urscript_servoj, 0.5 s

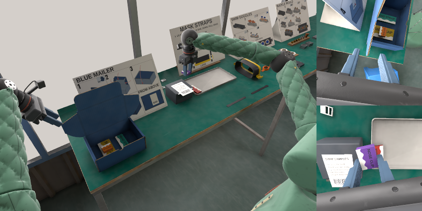R joints 113 41 -93 87 -74 103 -140, 837 -238 124, 0 -1 -100, 12 -99 1, 32. L joints -50 124 67 71 138 -101 -75, 800 498 227, -5 -51 -86, -100 10 0, 40. Torso joints 303. Base. Camera 78 538 782, 62 -45 -64, -62 -79 -4
servoj([1.9645, 0.7151, -1.6162, 1.5118, -1.2941, 1.7942, -2.4426]) # right
rq_move(180) # right
servoj([-0.8648, 2.1591, 1.1633, 1.2399, 2.4100, -1.7572, -1.3116]) # left
rq_move(162) # left
set_torso([0.303])
set_base([0.000, 0.000, 0.0000])

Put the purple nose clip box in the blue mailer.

servoj([2.0220, 0.6021, -1.5844, 1.5760, -1.2036, 1.8048, -2.2047]) # right
rq_move(202) # right
servoj([-0.8637, 2.1606, 1.1635, 1.2392, 2.4102, -1.7579, -1.3105]) # left
set_torso([0.302])
